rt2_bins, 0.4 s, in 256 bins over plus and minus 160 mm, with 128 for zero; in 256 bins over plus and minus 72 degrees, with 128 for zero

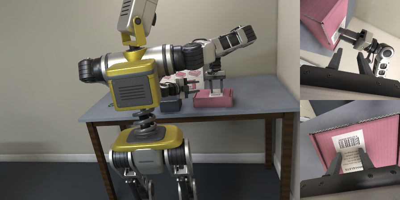R 454 -338 78, -8 1 -100, 18 98 0, 45. L 380 -227 145, 50 -85 -16, 24 -4 97, 40. Base. Camera -873 -228 571, 91 21 -35, 15 -97 -17

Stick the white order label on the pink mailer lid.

0 106 132 123 128 128 128 150 128 128 128 128 128 128 162 128 128 128
